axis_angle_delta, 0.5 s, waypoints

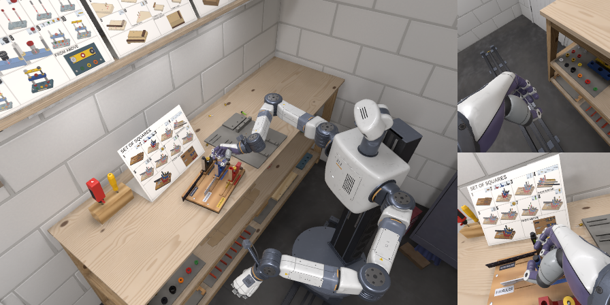R 575 -378 135, 76 20 -61, 25 -97 -1, 14, tips 17 26 107, 18 67 108, 7 43 74, -10 41 65, -22 40 58. L 690 153 28, -13 -40 -91, -94 -25 24, 18, tips 15 -31 124, 21 -64 125, 4 -63 125, -12 -64 122, -27 -66 110. Base. Camera 951 637 1253, -29 -66 -70, -91 41 -1

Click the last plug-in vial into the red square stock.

right position: -0.1 -0.2 1.0; rotation: -0.24 0.61 0.75 2.0; gripper: 1.4; thumb: 0.0 0.0 0.0; index: 0.0 0.1 0.0; middle: 0.0 0.0 0.0; ring: 0.0 -0.1 0.1; little: 0.1 -0.1 0.1
left position: 0.0 0.0 -0.1; gripper: 1.8; thumb: 0.0 0.0 0.0; index: 0.0 -0.1 0.0; little: 0.0 0.0 0.0
base: 0.0 0.0 0.0
